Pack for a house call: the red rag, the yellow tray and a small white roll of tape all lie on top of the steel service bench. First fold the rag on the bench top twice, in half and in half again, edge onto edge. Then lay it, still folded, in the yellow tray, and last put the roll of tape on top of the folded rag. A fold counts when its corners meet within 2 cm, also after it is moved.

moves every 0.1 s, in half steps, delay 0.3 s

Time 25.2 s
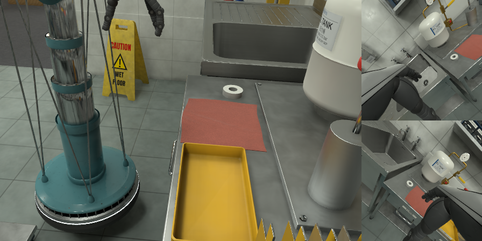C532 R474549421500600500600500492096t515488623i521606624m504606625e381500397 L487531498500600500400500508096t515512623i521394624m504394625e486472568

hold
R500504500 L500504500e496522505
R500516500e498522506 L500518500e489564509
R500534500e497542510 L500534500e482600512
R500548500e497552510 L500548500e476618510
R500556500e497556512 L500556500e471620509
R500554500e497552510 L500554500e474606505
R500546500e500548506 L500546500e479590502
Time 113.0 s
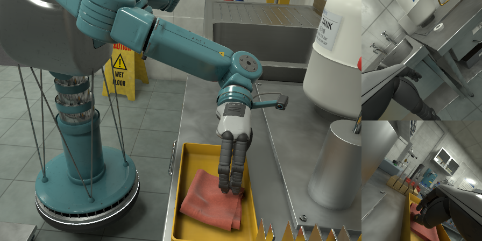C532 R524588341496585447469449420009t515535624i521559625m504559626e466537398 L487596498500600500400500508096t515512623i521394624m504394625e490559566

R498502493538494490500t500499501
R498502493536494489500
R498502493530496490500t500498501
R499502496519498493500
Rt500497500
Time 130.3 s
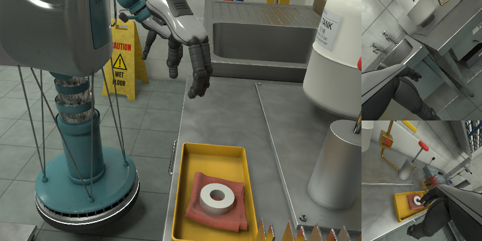C532 R503557371500600500551500414065t515507625i521586626m504587625e419518376 L487596498500600500400500508096t515512623i521394624m504394625e490559566

done
